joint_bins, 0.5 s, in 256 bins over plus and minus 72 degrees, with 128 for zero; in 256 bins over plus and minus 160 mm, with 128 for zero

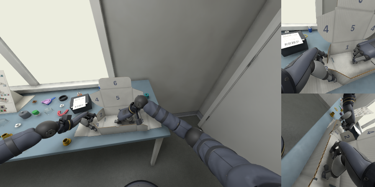R joints 44 13 -53 93 60 -76 -33, 482 55 -1, 8 -1 -100, 2 100 -1, 29, tips 16 16 107, 16 76 107, 6 43 74, -10 40 66, -22 39 60. L joints 35 76 -58 115 73 -23 51, 485 229 39, 2 -66 -75, -100 -1 -1, 53, tips 15 0 126, 17 -93 127, 6 -44 72, -10 -40 64, -21 -39 58. Torso joints 630. Base. Camera 130 -10 551, 76 -8 -65, -10 -99 0

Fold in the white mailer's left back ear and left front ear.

128 128 128 128 128 128 128 92 128 128 128 128 130 128 128 128 128 128 128 128 128 128 128 128 128 129 130 119 125 135 81 128 133 128 127 129 128 128 128 124 128 127 125 127 127 125 128 128 128 128
